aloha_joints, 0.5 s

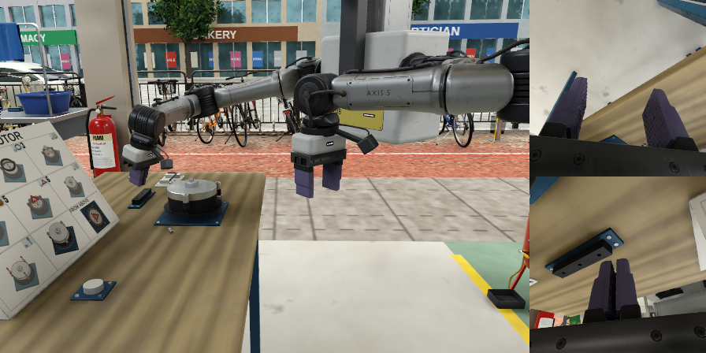R joints 74 41 -81 87 61 -92 104, 611 -291 90, 17 -26 -95, 85 52 1, 3. L joints 94 57 -97 128 90 -86 -14, 407 234 169, 0 0 -100, 100 9 0, 60. Torso joints 333. Base. Camera 886 799 399, -52 -81 -27, -84 54 -1
[1.643, 0.990, -1.685, 2.228, 1.570, -1.506, -0.244, 0.63, 1.291, 0.715, -1.409, 1.524, 1.057, -1.608, 1.816, 0.03, 0.333, 0.000, 0.000, 0.000]

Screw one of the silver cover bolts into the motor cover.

[1.620, 0.816, -1.625, 2.045, 1.686, -1.439, -0.353, 0.25, 1.343, 0.750, -1.509, 1.824, 0.877, -1.446, 1.454, 0.00, 0.335, 0.000, 0.000, 0.000]
